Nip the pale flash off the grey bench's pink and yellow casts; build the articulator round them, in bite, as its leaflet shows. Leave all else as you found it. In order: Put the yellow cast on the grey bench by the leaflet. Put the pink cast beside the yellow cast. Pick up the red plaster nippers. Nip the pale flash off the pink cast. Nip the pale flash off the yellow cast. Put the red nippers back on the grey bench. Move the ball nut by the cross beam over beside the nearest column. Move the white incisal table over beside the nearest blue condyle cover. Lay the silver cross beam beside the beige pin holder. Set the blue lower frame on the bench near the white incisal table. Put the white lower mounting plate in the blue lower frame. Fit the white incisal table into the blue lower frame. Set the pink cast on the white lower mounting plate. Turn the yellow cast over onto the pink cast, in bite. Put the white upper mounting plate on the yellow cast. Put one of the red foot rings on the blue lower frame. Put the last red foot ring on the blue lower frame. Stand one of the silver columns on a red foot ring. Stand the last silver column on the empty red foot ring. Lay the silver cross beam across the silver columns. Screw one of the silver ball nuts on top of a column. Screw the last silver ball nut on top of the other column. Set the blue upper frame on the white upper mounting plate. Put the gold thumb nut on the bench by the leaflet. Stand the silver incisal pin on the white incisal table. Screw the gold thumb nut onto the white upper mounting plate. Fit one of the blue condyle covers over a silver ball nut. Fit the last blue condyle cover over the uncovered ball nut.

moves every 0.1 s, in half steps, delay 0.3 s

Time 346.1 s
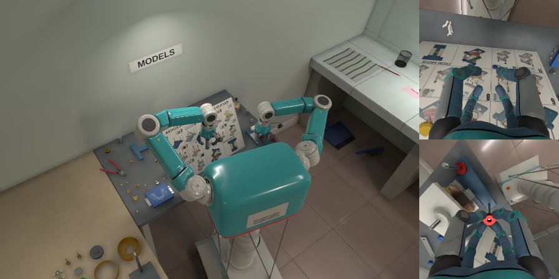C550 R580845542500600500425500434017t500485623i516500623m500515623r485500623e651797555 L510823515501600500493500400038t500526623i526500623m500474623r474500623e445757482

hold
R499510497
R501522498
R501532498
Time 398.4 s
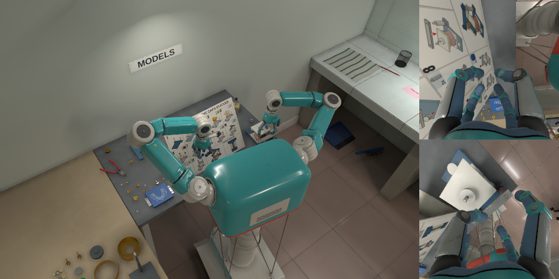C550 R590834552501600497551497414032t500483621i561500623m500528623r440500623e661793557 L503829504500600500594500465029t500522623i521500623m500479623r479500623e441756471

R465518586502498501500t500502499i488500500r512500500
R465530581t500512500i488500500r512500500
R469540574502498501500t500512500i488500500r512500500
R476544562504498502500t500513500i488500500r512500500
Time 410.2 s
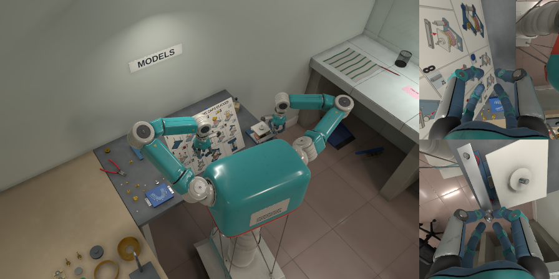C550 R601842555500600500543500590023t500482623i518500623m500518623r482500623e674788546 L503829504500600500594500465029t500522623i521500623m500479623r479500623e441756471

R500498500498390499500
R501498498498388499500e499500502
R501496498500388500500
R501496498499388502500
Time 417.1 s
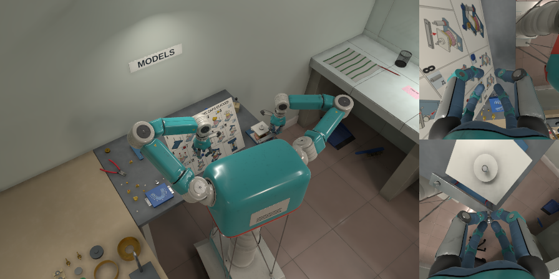C550 R601843555500600500590500543014t500487622i514500622m500514623r487500623e674788546 L503829504500600500594500465029t500522623i521500623m500479623r479500623e441756471

R500498500497390501500t500497501i501500500m500501500r497500501
R501498498500388500500m500501500
R501498498500388500500i502500501
R501496498497390501500t500498501m500501500
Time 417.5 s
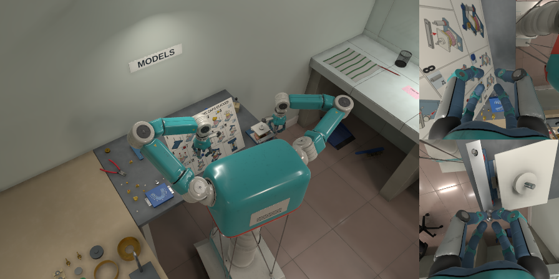C550 R601842555500600500533500595016t500486621i515500622m500516623r485500622e674788546 L503829504500600500594500465029t500522623i521500623m500479623r479500623e441756471

R500496500497390501500e500498500
R500498500500388500500
R501498498500388500500
R501498498499390502500
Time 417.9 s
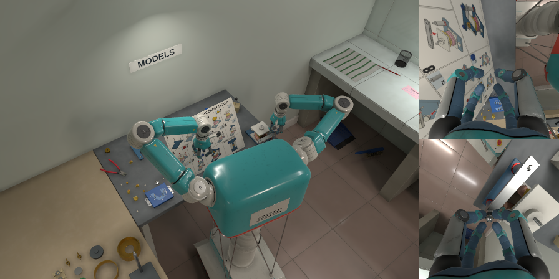C550 R601842555500600499452501588020t500483623i517500623m500517623r483500623e674790546 L503829504500600500594500465029t500522623i521500623m500479623r479500623e441756471

R501498498499390502500
R501498498498388499500
R499498497498388499500
R498498499500390500500
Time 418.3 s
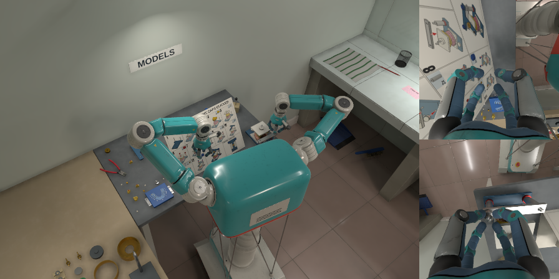C550 R601842555500600500403500524021t500483623i517500623m500517623r483500623e674790546 L503829504500600500594500465029t500522623i521500623m500479623r479500623e441756471

R501498498499390502500
R501496498499388502500e501500498
R503496499500388500500
R501498498500390500500
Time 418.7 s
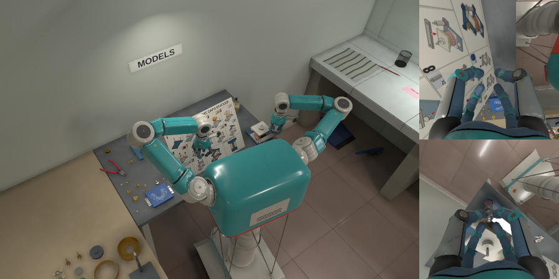C550 R601842555500600500417500444021t500483623i517500623m500517623r483500623e673792547 L503829504500600500594500465029t500522623i521500623m500479623r479500623e441756471

R501502498498390499500
R500506500498388499500
R500506500499388502500
R501506498499398502500
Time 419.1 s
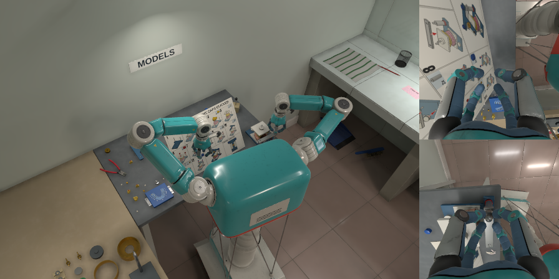C550 R601842555500600500485500401021t500483623i517500623m500517623r483500623e674792547 L503829504500600500594500465029t500522623i521500623m500479623r479500623e441756471

R501502498500436500500e500500500
R501500498500476500500
hold
R501498498
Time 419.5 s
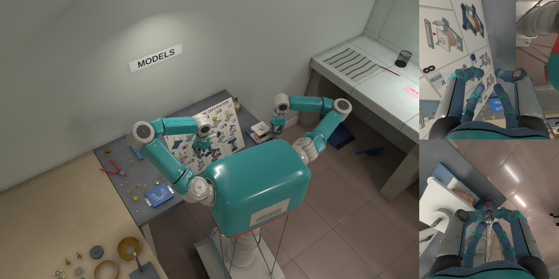C550 R602844555500600500558500418021t500483623i517500623m500517623r483500623e674795547 L503829504500600500594500465029t500522623i521500623m500479623r479500623e441756471

Rt500504500i495500500m500496500r504500500
Rt500505500
Rt500505500i494500500m500496500r505500500
Rt500499500m500495500r501500500
Rt500502499i497500498m500498499r502500499
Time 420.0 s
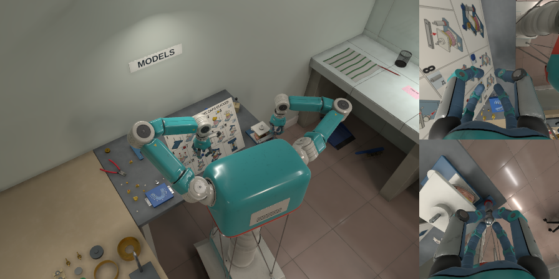C550 R602844555500600500561500421020t500483623i517500623m500516623r484500623e674794547 L503829504500600500594500465029t500522623i521500623m500479623r479500623e441756471

Rt500514492i480500487m500482489r520500488
Rt500525483i467500473m500469475r533500474
Ri468500475
Rt500522485i470500477m500471478r531500476
Rt500522485i469500476m500471477r531500476
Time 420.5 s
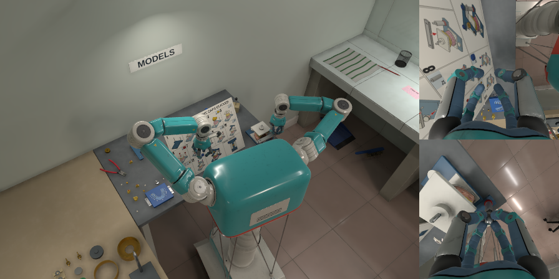C550 R602844555500600500561500421012t500487623i512500623m500512623r487500623e674794547 L503829504500600500594500465029t500522623i521500623m500479623r479500623e441756471

R499498497500508500500i469500475m500470476r532500475
R499498497500546500500t500523484i468500474m500469475r533500474
R499500497500588500500t500525482i466500472m500468473r534500471
R500500500503608499500t500527479i464500467m500465468r537500466
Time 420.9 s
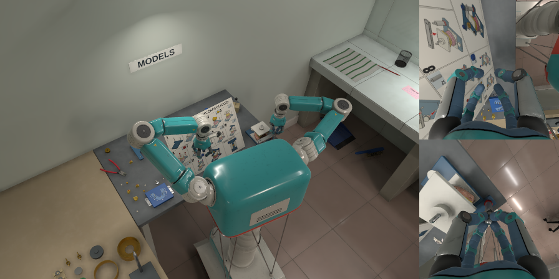C550 R602844555500600500561500421010t500488622i511500622m500511622r488500622e674794547 L503829504500600500594500465029t500522623i521500623m500479623r479500623e441756471

R500500500503614499500t500529477i462500463m500463464r539500463
R500500500503614499500r539500462
R500500500500614500500
R500500500500614500500
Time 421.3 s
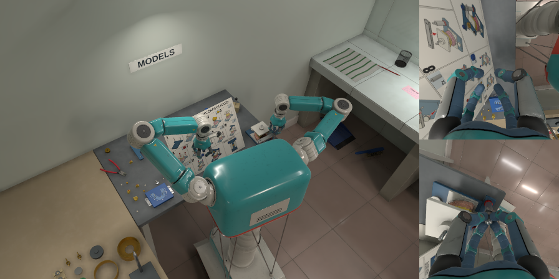C550 R602844555500600500512500401009t500488622i511500622m500511622r488500622e674794547 L503829504500600500594500465029t500522623i521500623m500479623r479500623e441756471

R500500500503616499500e501488498
R500500500503616499500
R500500500501614498500
R502500501501614498500
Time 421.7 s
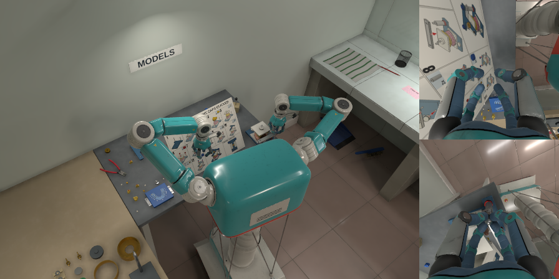C550 R601844555500600499434499425009t500489622i511500622m500511622r488500622e674793547 L503829504500600500594500465029t500522623i521500623m500479623r479500623e441756471

R502500501503614499500
R503500499503614499500
R503500499501614498500
R503500499501614498500
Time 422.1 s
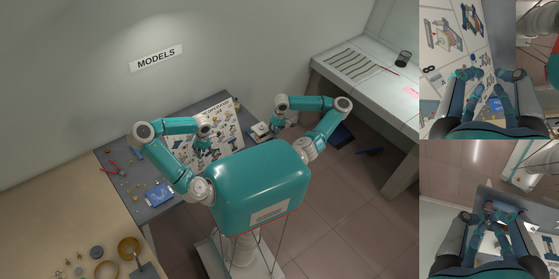C550 R601844555500600500401500511009t500489622i511500622m500511622r488500622e674791547 L503829504500600500594500465029t500522623i521500623m500479623r479500623e441756471

R503500499501614498500
R503500499501614498500
R503500499500614500500
R503500499500614500500
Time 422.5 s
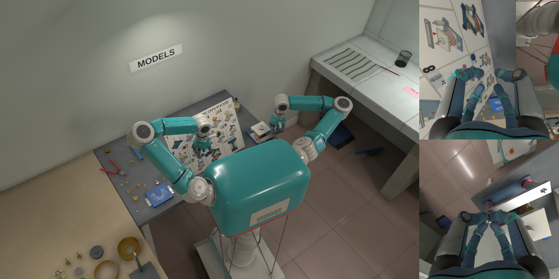C550 R601844555500600500435500576009t500489622i511500622m500511622r488500622e674791547 L503829504500600500594500465029t500522623i521500623m500479623r479500623e441756471

R502500496501614498500
R502500496501614498500
R502500496501612498500e501488498
R502500496500612500500
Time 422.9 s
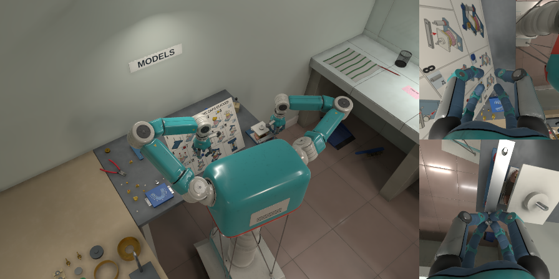C550 R601844555499600500514500599009t500489622i511500622m500511622r488500622e674791546 L503829504500600500594500465029t500522623i521500623m500479623r479500623e441756471

R502500496500606500500
R502500496500568500500
hold
Ri462500464m499463463
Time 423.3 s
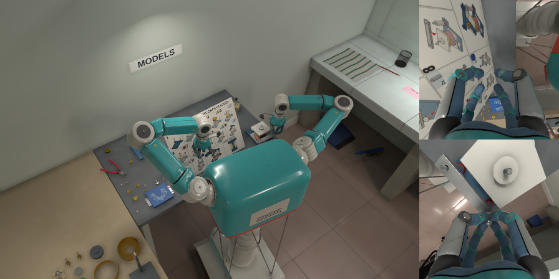C550 R601844555500600500588500547009t500489622i511500622m500511622r488500622e674789546 L503829504500600500594500465029t500522623i521500623m500479623r479500623e441756471

hold
Rt500522484i469500475m499469474r532500474
R501498498500496500500t500508495i488500493m500488493r513500493
R501498498500494500500t500499500i501500500m500501500r499500500
R501494498500488500500t500498500i502500500m500502500r498500500
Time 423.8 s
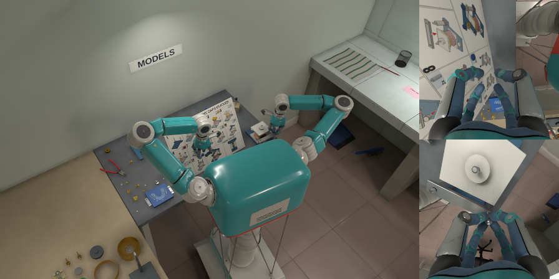C550 R601844555500600500596500528009t500489622i511500622m500511622r488500622e674788546 L503829504500600500594500465029t500522623i521500623m500479623r479500623e441756471

R500490500500476500500t500498500i502500500m500502500r498500500
R500488500500442500500
R501488498500408500500m500501500
R501492498498392499500t500499500i502500500m500502500r499500500
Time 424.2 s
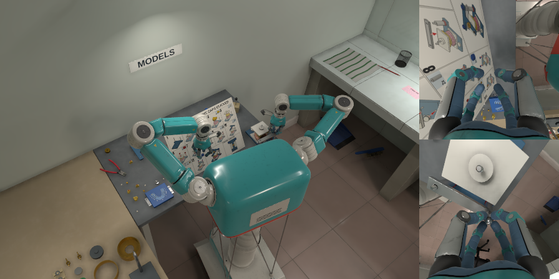C550 R601843555500600500594500535014t500486622i513500623m500513622r486500623e674788546 L503829504500600500594500465029t500522623i521500623m500479623r479500623e441756471

R500496500498388499500i503500501m500503501r498500501
R500498500497390501500t500498501
R501498498499390502500
R501498498499388502500r499500500
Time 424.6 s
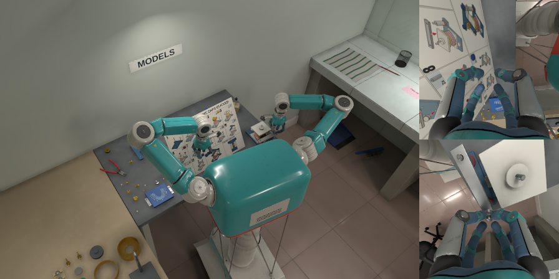C550 R601842555501600500551500586016t500485622i514500622m500515622r485500623e674789546 L503829504500600500594500465029t500522623i521500623m500479623r479500623e441756471

R501498498500388500500i501500500
R500498500498390499500m500501500
R500498500498390499500e499498502
R501498498499390502500
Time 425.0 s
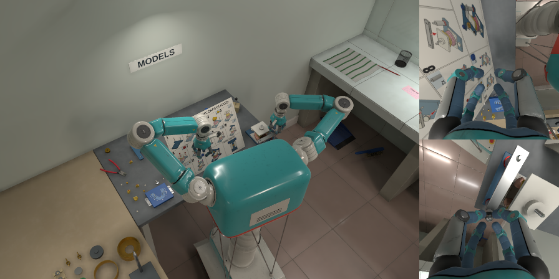C550 R601842555500600500471500596020t500483623i516500623m500516623r483500623e674790546 L503829504500600500594500465029t500522623i521500623m500479623r479500623e441756471

R501496498499388502500
R501498498498388499500
R500498500498390499500
R501498498499390502500
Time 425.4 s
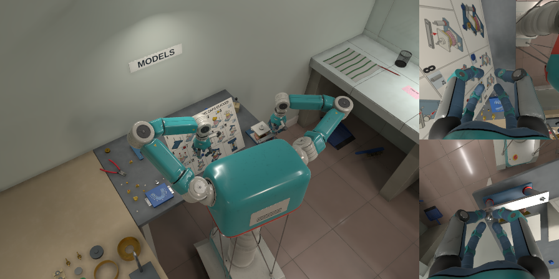C550 R602842555500600500410500543020t500483623i517500623m500517623r483500623e674790546 L503829504500600500594500465029t500522623i521500623m500479623r479500623e441756471

R501498498499388502500
R501496498500388500500
R501498498500390500500
R501498498500390500500
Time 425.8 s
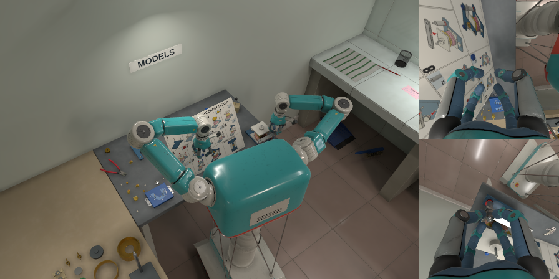C550 R602842555500600500407500463021t500483623i517500623m500517623r483500623e674792547 L503829504500600500594500465029t500522623i521500623m500479623r479500623e441756471

R501498498498390499500
R499502497498388499500
R498504499497388501500e499506502
R500506500499390502500
